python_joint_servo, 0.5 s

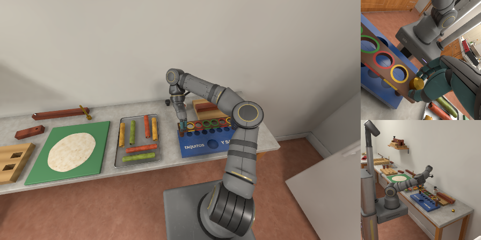R joints 36 67 85 80 -38 116 -129, 416 66 110, -1 0 -100, -100 3 1, 33, tips 12 16 104, 18 62 105, 4 62 105. Torso joints 522. Base. Head -10 50. Camera 16 146 630, 63 -11 -77, -17 -99 0
arm.servo_j([0.627, 1.163, 1.489, 1.394, -0.665, 2.018, -2.250])
arm.gripper.move(0.033)
arm.move_thumb(0.012, 0.016, 0.104)
arm.move_index(0.018, 0.062, 0.105)
arm.move_middle(0.004, 0.062, 0.105)
torso.move(0.522)
base.move(0.000, 0.000, 0.000)
head.move(-0.173, 0.872)

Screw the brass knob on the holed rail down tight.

arm.servo_j([0.625, 1.161, 1.489, 1.395, -0.668, 2.018, -2.252])
arm.gripper.move(0.022)
arm.move_thumb(0.012, 0.021, 0.104)
arm.move_index(0.018, 0.055, 0.105)
arm.move_middle(0.004, 0.056, 0.105)
head.move(-0.171, 0.872)
